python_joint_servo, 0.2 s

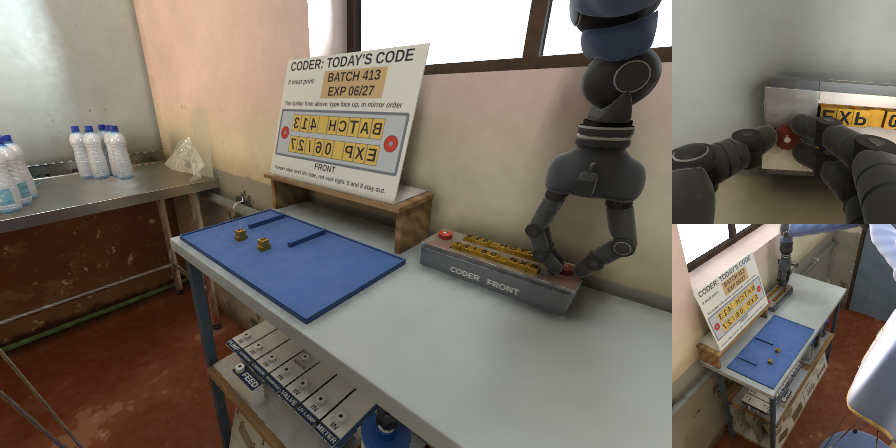R joints 106 44 -122 77 -72 15 26, 884 -470 68, 1 0 -100, -12 99 0, 13, tips 0 -18 176, 15 15 177, -15 19 178. Torso joints 638. Base. Camera 313 -606 320, 58 73 -36, 78 -63 -2
arm.servo_j([1.854, 0.771, -2.131, 1.351, -1.251, 0.267, 0.453])
arm.gripper.move(0.013)
arm.move_thumb(0.000, -0.018, 0.176)
arm.move_index(0.015, 0.015, 0.177)
arm.move_middle(-0.015, 0.019, 0.178)
torso.move(0.638)
base.move(0.000, 0.000, 0.000)

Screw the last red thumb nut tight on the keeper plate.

arm.servo_j([1.818, 0.784, -2.063, 1.346, -1.291, 0.229, 0.899])
arm.gripper.move(0.000)
arm.move_thumb(0.000, -0.005, 0.171)
arm.move_index(0.015, 0.009, 0.174)
arm.move_middle(-0.015, 0.005, 0.173)
